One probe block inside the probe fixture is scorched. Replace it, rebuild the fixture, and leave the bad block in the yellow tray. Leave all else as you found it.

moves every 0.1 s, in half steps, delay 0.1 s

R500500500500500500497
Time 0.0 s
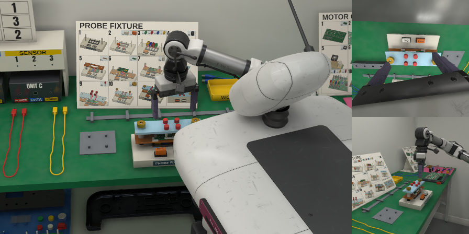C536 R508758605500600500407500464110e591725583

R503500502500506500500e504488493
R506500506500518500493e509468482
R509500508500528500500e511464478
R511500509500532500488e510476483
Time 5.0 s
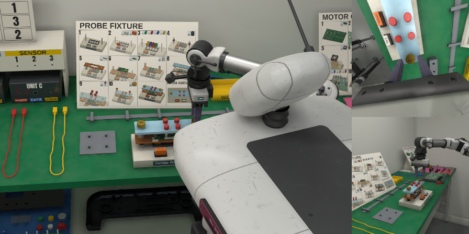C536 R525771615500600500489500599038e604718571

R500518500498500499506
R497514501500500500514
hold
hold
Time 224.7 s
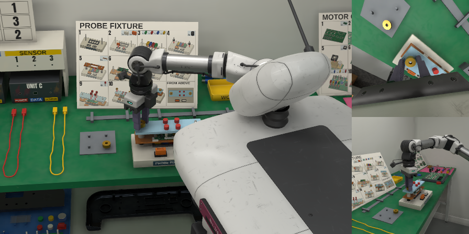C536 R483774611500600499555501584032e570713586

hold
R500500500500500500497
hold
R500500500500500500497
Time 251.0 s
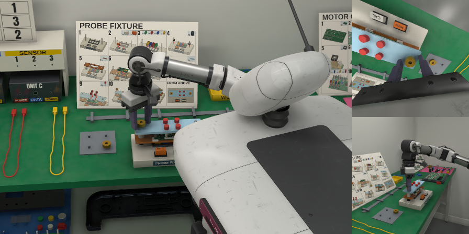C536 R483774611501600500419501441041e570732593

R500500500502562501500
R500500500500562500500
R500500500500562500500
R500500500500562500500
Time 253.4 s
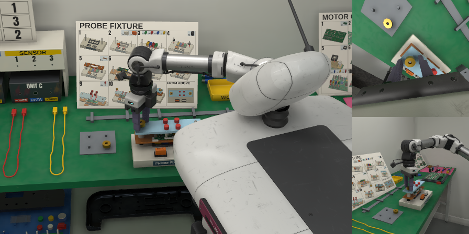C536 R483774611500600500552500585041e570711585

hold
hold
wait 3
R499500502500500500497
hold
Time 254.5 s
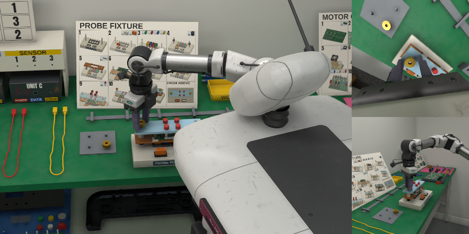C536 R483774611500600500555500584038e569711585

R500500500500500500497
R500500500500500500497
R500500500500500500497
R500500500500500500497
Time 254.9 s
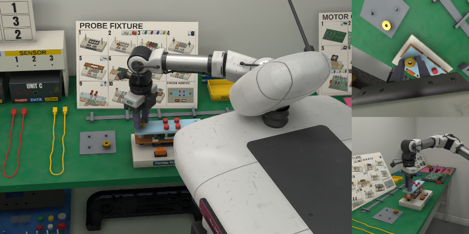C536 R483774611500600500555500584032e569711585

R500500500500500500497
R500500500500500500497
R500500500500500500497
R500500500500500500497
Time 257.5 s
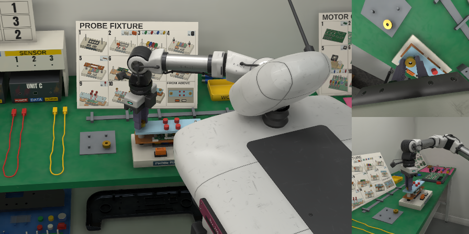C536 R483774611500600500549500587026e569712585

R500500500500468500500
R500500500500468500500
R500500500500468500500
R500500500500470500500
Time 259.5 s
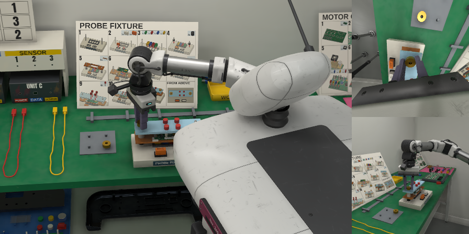C536 R483774611500600500454500589026e570721589

R500500500498442499500
R500500500500428500500
R502500501500424500500
R502500501500424500500
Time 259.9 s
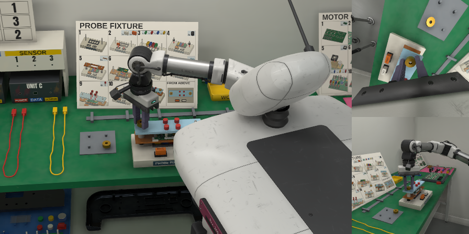C536 R483774611500600500426500567026e570724590

R502500501500426500500
R500500500500426500500
R500500500500426500500
R500500500501424498500
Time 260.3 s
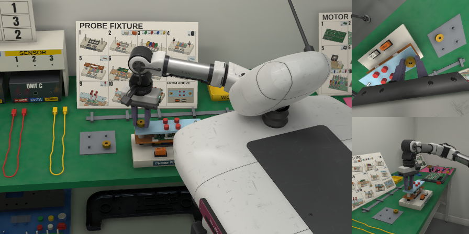C536 R483773611500600500402500518026e570728591

R500500500501424498500
R500500500498424499500
R500500500498426499500
R500500500500426500500
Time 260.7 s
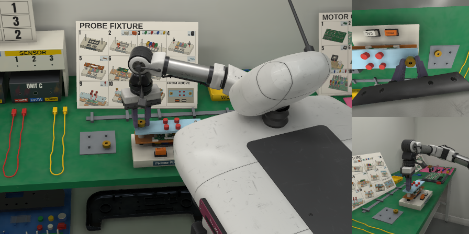C536 R483773611501600501407501463026e570731593

R500500500500424500500
R500500500500430500500
R500500500500456500500
hold
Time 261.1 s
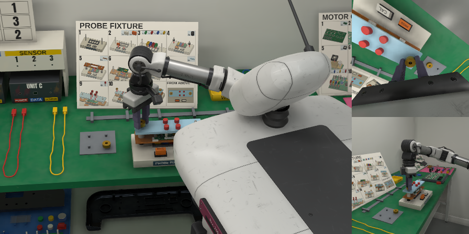C536 R483773611501600501440501420026e570734593

hold
hold
R500500500500500500500
R500498500e501490498
Re502484497
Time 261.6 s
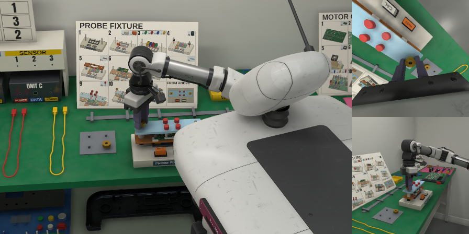C536 R483773611500600501445501416026e569735593

R500500500e500502500
hold
hold
hold
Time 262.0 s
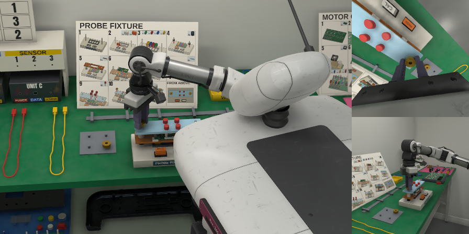C536 R483773611500600501445501416026e570734593

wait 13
R500500500500500500515
hold
hold
hold
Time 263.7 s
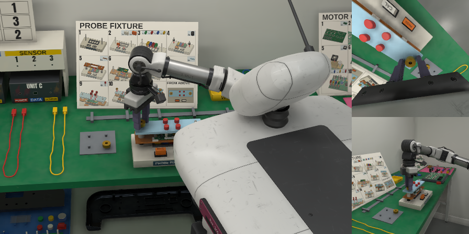C536 R483773611500600501445501416040e570734593

hold
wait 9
R500500500500510500500
R500500500500534500500
R500500500500554500500
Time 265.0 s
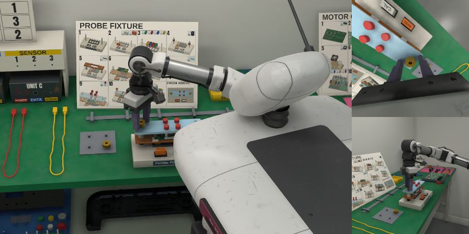C536 R483773611501600501441501420041e570734593

R500500500500562500500
R500500500500562500500
R500500500502562501500
R499500502502562501500
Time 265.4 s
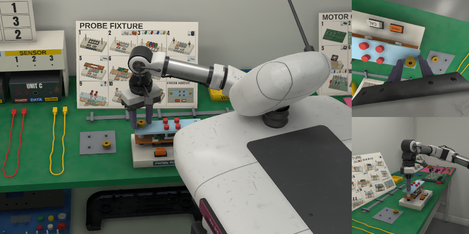C536 R483773611501600501411501454041e570732593

R500500500500562500500
R500500500500562500500
R500500500500562500500
R500500500499562502500
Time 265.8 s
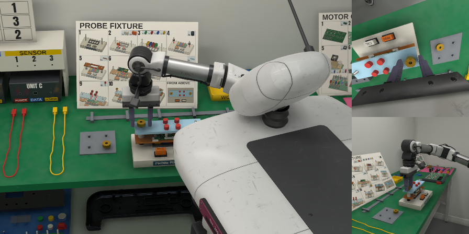C536 R483773611501600501400501498041e570729592

R500500500499562502500
R500500500500562500500
R500498500502562501500
R500500500502562501500
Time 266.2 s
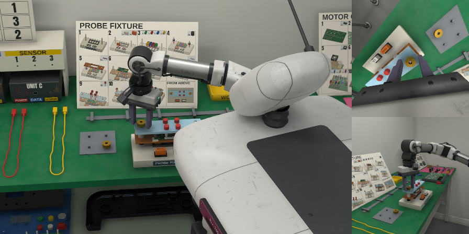C536 R483773611501600500410501543041e570726591

R500500500500562500500
R500500500500562500500
R500500500500562500500
R500500500500562500500
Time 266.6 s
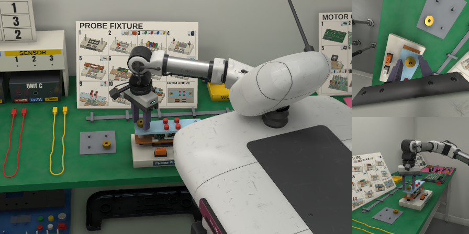C536 R483773611501600500439500579041e570722590

R500500500500562500500
R500500500502562501500
R500500500502562501500
R500500500500562500500
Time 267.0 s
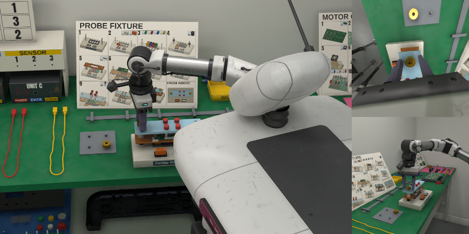C536 R483773611501600501481499598041e570719588

R500500500500562500500
R500500500500562500500
R500500500499562502500
R500498500502562501500
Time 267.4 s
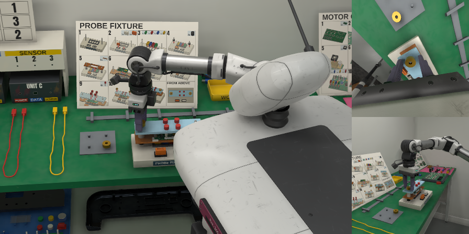C536 R483774611501600500527500596041e570715587

R502500501502552501500
R500500500500528500500
hold
hold
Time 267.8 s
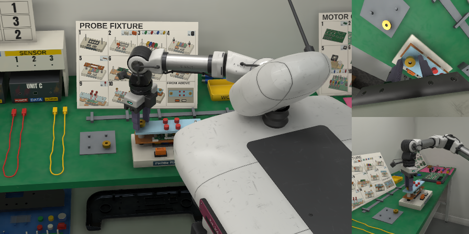C536 R483773611501600500554499584041e569712585

R500500500500500500500
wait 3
R500500500500500500497
hold
hold
R500500500500500500497
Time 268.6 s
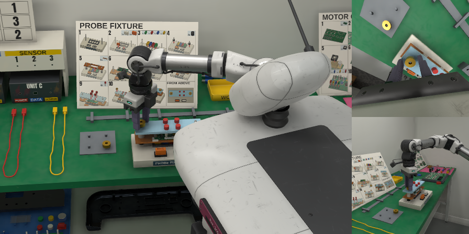C536 R483773611501600500555499584038e569712585

hold
R500500500500500500497
hold
R500500500500500500497
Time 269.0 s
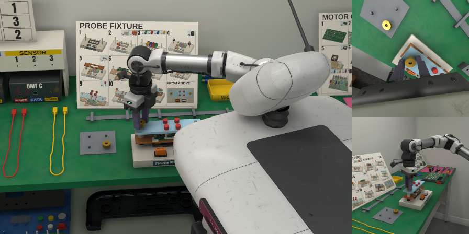C536 R483773611501600500555499584032e569712585

hold
R500500500500500500497
hold
R500500500500500500497
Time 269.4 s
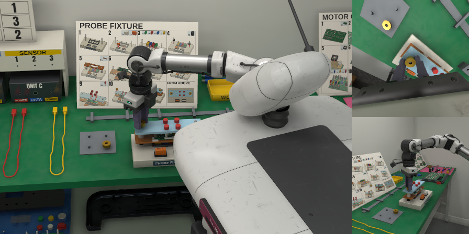C536 R483773611501600500555500584026e569712585

hold
hold
hold
R500500500500500500497
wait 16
R500500500500488500500
R500500500500456500500
R500500500500430500500
R500500500500422500500
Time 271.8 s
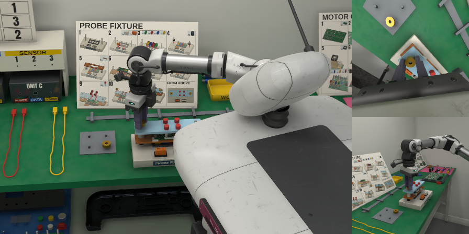C536 R483773611501600500536499593026e569713586

R500500500500420500500
R500500500500420500500
R500500500500420500500
R500500500498420499500
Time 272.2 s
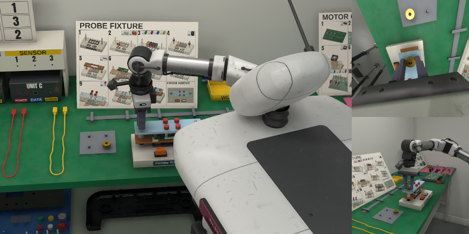C536 R483773611500600501477499597026e570718588

R500500500498420499500
R500500500500420500500
R500500500500418500500
R500500500500418500500
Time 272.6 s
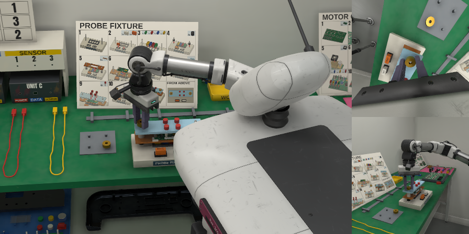C536 R483773611500600501426500568026e570723590

R500500500500420500500
R500500500500420500500
R500500500500420500500
R500500500498420499500
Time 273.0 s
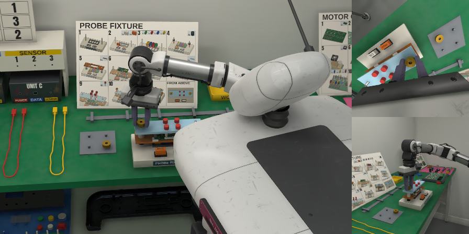C536 R483773611500600501401500514026e570728591

R500500500499420497500
R500500500500420500500
R500500500500420500500
R500500500500420500500
